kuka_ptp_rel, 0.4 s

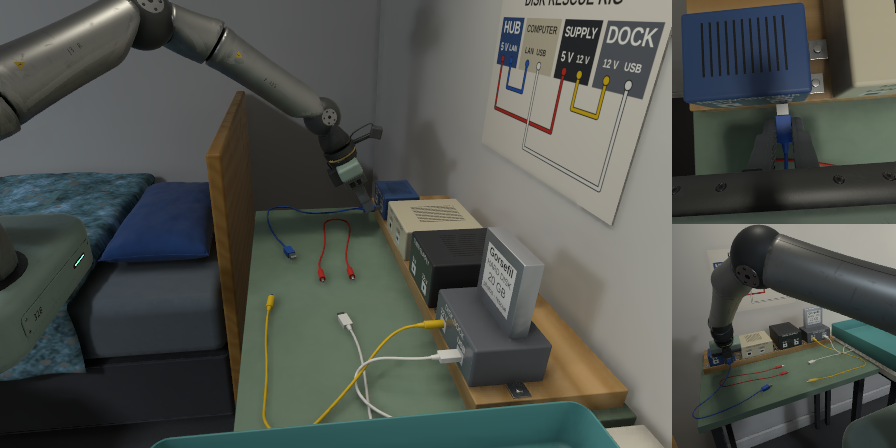R joints -57 63 -37 75 29 29 21, 655 369 60, 46 -1 -89, -1 -100 0, 15. Torso joints 529. Base. Camera 464 -546 455, 12 90 -43, 99 -13 1

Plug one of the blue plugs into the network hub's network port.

PTP_REL {A1 2.35, A2 2.12, A3 0.07, A4 -5.10, A5 -0.30, A6 2.44, A7 0.21}
GRIP(0.0)
